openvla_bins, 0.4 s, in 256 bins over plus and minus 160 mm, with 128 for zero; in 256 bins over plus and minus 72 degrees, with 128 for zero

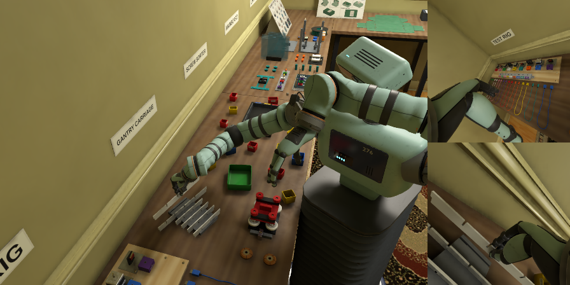R -131 195 1288, 5 81 59, -76 -35 54, 0, tips 13 34 105, 21 44 106, 5 46 105. L 168 65 778, 5 80 59, 75 -42 51, 81, tips 13 10 103, 18 -89 104, 3 -90 105. Base. Camera 985, -4 -80 -59

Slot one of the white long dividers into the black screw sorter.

156 95 113 126 98 106 0 128 128 128 128 128 128 128 128 128 128 128 128 128 128 128 255 128 128 128 128 128 128 128 128 128 128 128 128
